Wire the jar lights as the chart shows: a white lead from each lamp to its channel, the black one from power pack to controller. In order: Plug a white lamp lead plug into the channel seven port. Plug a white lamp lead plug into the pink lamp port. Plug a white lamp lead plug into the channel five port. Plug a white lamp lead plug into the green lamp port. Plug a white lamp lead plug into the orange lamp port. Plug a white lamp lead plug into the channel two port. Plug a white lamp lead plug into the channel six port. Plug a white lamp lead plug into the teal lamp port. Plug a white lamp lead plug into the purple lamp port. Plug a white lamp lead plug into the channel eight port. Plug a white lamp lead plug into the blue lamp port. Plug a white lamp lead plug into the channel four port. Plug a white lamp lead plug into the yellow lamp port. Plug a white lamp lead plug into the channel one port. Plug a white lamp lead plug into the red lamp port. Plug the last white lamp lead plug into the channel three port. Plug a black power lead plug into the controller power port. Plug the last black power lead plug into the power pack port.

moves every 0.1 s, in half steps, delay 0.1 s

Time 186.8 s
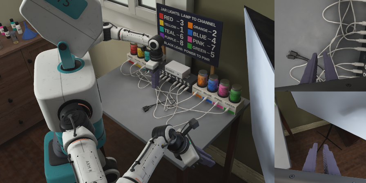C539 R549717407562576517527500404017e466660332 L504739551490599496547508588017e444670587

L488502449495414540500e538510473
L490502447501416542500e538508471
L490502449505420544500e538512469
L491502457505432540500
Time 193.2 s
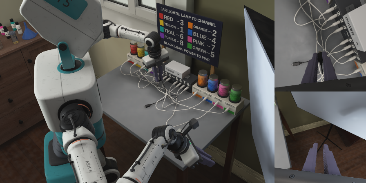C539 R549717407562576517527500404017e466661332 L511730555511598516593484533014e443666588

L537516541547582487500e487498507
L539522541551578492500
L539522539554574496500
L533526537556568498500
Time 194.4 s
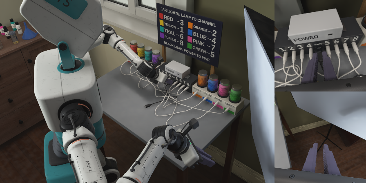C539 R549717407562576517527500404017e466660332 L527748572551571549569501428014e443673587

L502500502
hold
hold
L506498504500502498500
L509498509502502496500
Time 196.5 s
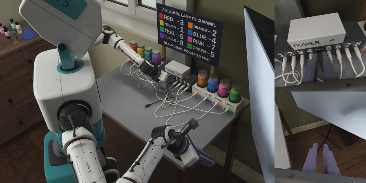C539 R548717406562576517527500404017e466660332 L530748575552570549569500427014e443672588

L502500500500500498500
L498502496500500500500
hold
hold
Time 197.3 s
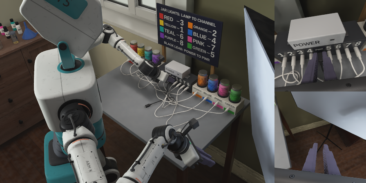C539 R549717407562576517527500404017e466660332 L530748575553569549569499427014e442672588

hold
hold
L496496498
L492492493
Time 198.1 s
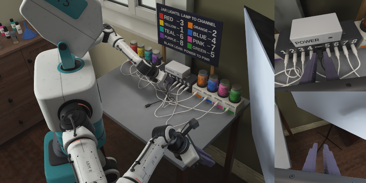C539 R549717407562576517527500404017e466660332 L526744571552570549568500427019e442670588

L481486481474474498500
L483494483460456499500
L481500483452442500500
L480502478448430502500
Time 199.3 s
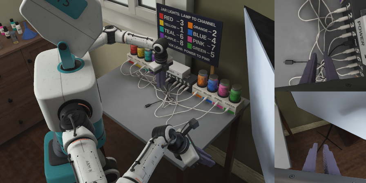C539 R549717407562576517527500404017e466660332 L511741554491599507568501573019e451674582

L480500466492414533500e532506472
L482502467497416538500e539512465
L484502467503418544500e539512459
L484502467506422549500e541504455
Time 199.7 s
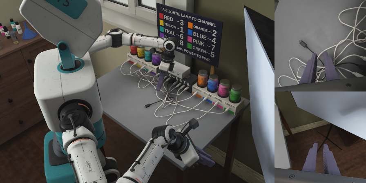C539 R549717407562576517527500404017e466660332 L507741546466593486506517598019e460676574

L486502469509432545500e537500459
L492500475511444539500
L495500484510462529500
L497502490505480516500
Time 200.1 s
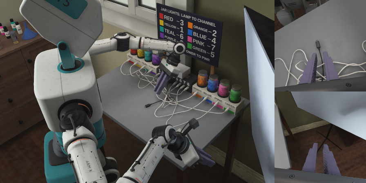C539 R549717407562576517527500404017e466660332 L505741540447580471456504590019e467677566

L498502496502492506500
hold
hold
L494504498500500500510
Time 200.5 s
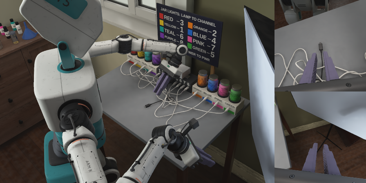C539 R549717407562576517527500404017e466660332 L505741539445578468450500587019e467677565

L486508495
L473522488500502500500
L461536481
L456544477502504500500
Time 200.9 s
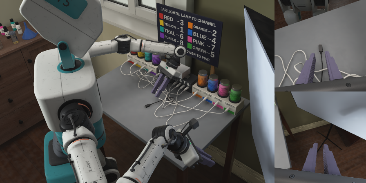C539 R549717407562576517527500404017e466660332 L500745537445578469451500587029e463681569

L457546479
L469540486
L482530493
L492518497
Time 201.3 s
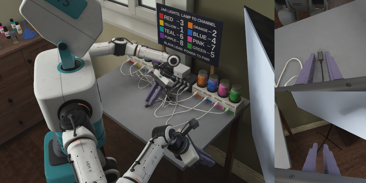C539 R549717407562576517527500404017e466660332 L493754533445578471452499588029e459685571

L498508500
L500502500
hold
hold
L500502500500502500471
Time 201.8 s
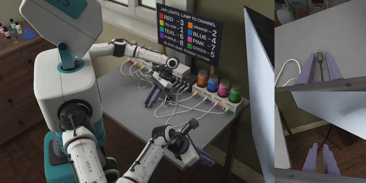C539 R549717407562576517527500404017e466660332 L492756533445578470452499588029e458686571

hold
L500502500500500500500
hold
L500502500
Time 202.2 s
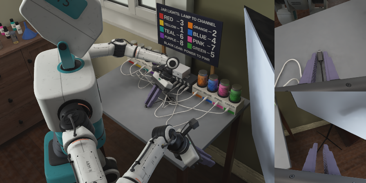C539 R549717407562576517527500404017e466660332 L492756533445578471453500588014e459686571

hold
L500496500
L500490500
L500472500e499482510
L500452500e497474514
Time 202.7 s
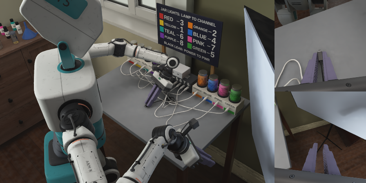C539 R549717407562576517527500404017e466660332 L492753533445578471453500588014e459684572

L502446502498506496500e497474514
L505452508495516490500
L513458515490532477500
L522458524487550465500e490452523
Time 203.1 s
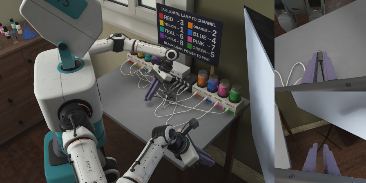C539 R549717407562576517527500404017e466660332 L493743534448581473461505592014e458680575

L530456528487566459500e488446523
L534454533489576457500e484460521
L538458535491582457500e485466519
L540462535497586460500
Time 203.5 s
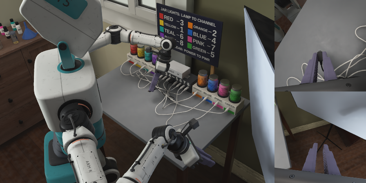C539 R549717407562576517527500404017e466660332 L501732542469594491524518595014e454668581

L540468535503588464500
L542474533508590467500
L544482535512590471500
L544490533518590475500e483482513
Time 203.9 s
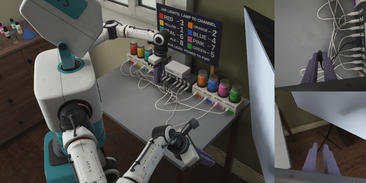C539 R549717407562576517527500404017e466660332 L510727549494599510582500558014e451664583

L544496531526590480500
L544502529531590482500
L544512529535588487500
L544516527541586491500
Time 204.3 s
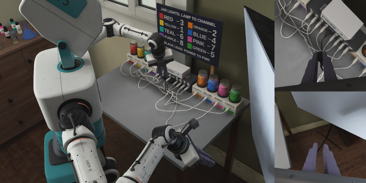C539 R549717407562576517527500404017e466660332 L520727556519594528598483490014e448663585

L542520525545580493500
L538522523546574495500
L531522518542560499500
L521518512532540500500
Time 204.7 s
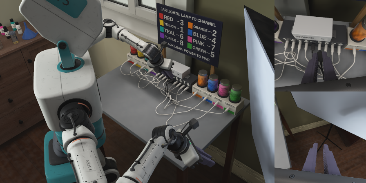C539 R549717407562576517527500404017e466660332 L528732562541582541577494436014e448664586

L516512507518524499500
L513508509508510501500
L513504513502502500500
L515502515
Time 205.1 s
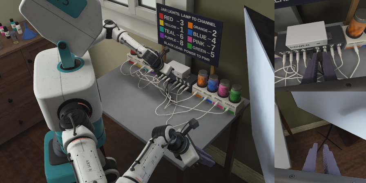C539 R549717407562576517527500404017e466660332 L531734564545578544569500428014e448665585

L513500513
L509500509
L506500504
hold
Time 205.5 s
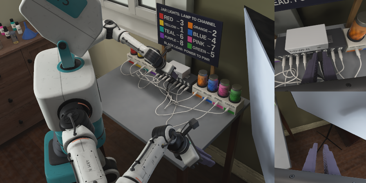C539 R549717407562576517527500404017e466660332 L533734566545578543569500428014e448665585

hold
L504498502
L508498507500502498500
L508498507
L506500504
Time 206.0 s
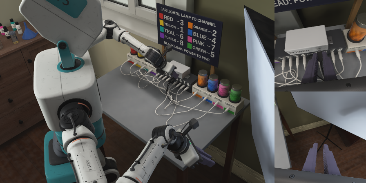C539 R549717407562576517527500404017e466660332 L534734567546578543569500427014e448665585

L504500504
L502500504
L500500506
L499500508
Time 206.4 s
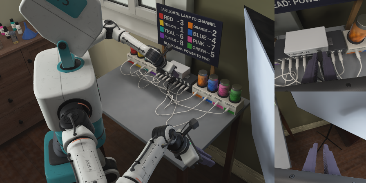C539 R549717407562576517527500404017e466660332 L535734567546578543568500427014e448665585

L501498508
L505498508502498498500
L511496513
L517492519504498496500
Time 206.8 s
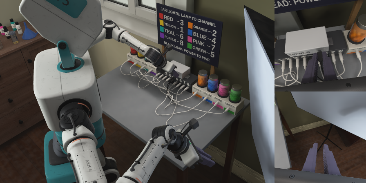C539 R548717407562576517527500404017e466660332 L535734567546578543569500427014e448665586

L520492524
L522490524504498494500
L518490521
L517490519
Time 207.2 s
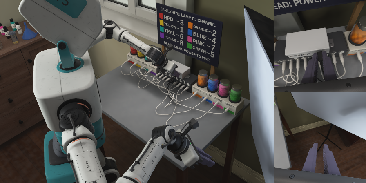C539 R548717406562576517527500404017e466660332 L536734568545578543569500428014e448665585

L511494513
L506498504502500496500
L502500500
L498500496
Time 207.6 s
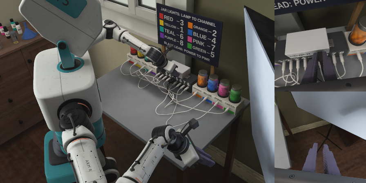C539 R549717407562576517527500404017e466660332 L536734568545578543569500428014e448665585

L496500496500502500500
hold
hold
L498500496500500500530
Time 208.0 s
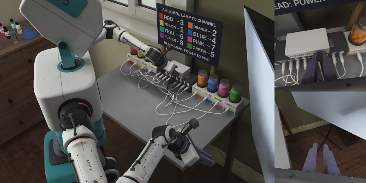C539 R549717407562576517527500404017e466660332 L536734568546577543569500427014e448665586

hold
hold
L496500494498500502500
hold
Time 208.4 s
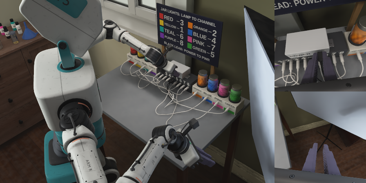C539 R549717407562576517527500404017e466660332 L535734568546577544569500427024e448665585

L500500500
L500500500
L496494498
L491486491
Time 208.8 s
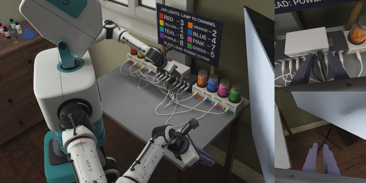C539 R549717407562576517527500404017e466660332 L535734568546578543569500427044e448665585

L483470483
L474458476
L468454472502502500500
L464452465502506498500
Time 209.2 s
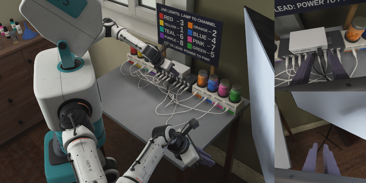C539 R549717407562576517527500404017e466660332 L530726563546578543568500427044e447663586

L452444448502510496500
L439436435504512494500
L429438429504514494500e500472498
L429444427504516494500e509466491
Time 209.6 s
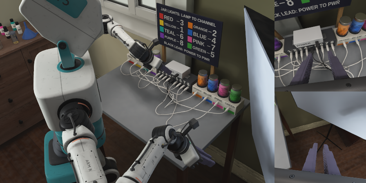C539 R549717407562576517527500404017e466660332 L519713551553575541562499422044e445658587

L437458435506514494500e519476485
L448472446504510496500
L468486466502506498500
L485494483
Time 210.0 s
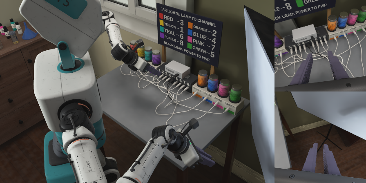C539 R549717407562576517527500404017e466660332 L506705538560571538554499416044e448653585

L494498494
hold
hold
hold
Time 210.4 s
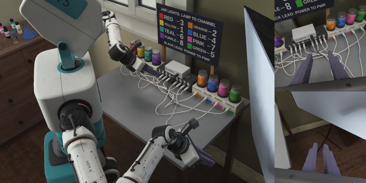C539 R549717407562576517527500404017e466660332 L505704536560571538554500416044e449652584

hold
hold
hold
hold
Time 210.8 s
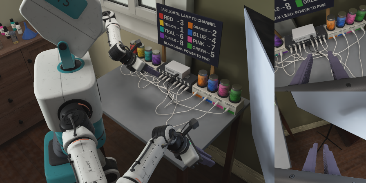C539 R549717407562576517527500404017e466660332 L505704536560571538554500416044e449652584

hold
hold
hold
hold
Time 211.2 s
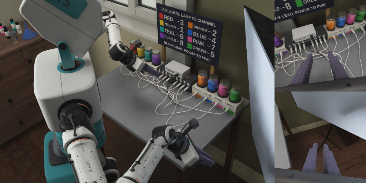C539 R549717407562576517527500404017e466660332 L505704536560571538554500416044e449652584

done
